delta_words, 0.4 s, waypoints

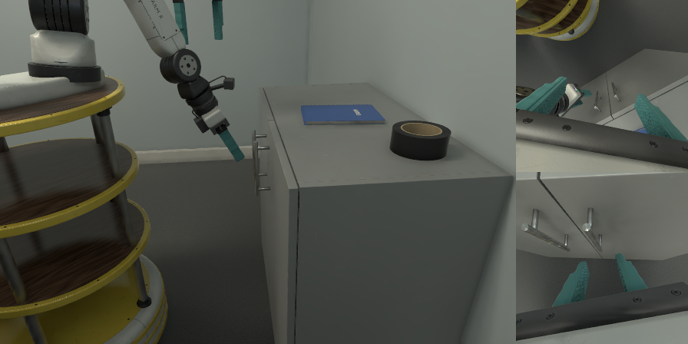R -68 378 896, 44 89 15, 31 0 -95, 45. L -152 99 1023, 0 100 0, 66 0 76, 110. Camera 1114, -1 44 90, 100 2 0

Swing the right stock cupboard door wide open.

R right 53 down 65 away 19 ccw 1 tipright 1 close 12 L right 0
